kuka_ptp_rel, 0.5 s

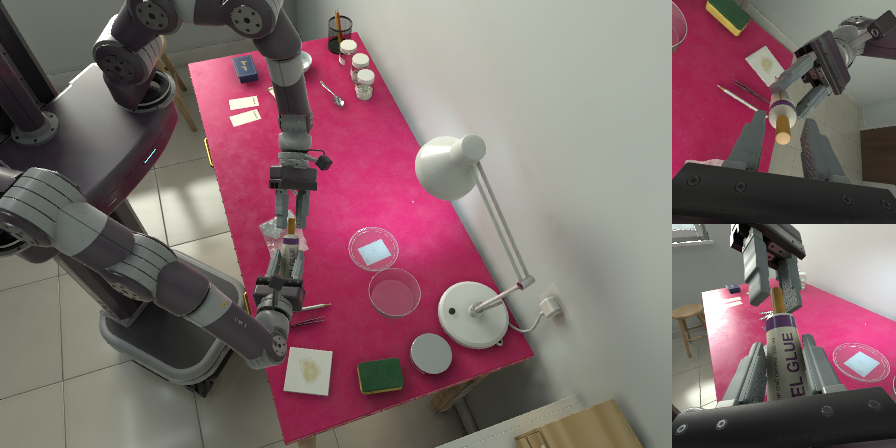R joints -5 77 36 29 -108 -88 -150, 475 63 184, -31 93 -21, 93 34 13, 40. L joints 18 40 34 100 -88 -54 -134, 448 125 218, 34 -75 -58, -56 -65 52, 40. Torso joints 808. Camera 756 -338 1113, -21 48 -85, 89 45 3

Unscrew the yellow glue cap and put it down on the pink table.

R: GRIP(34.4)
L: PTP_REL {A1 -0.35, A2 -0.27, A3 -0.01, A4 0.16, A5 0.21, A6 0.50, A7 0.04}
L: GRIP(0.0)
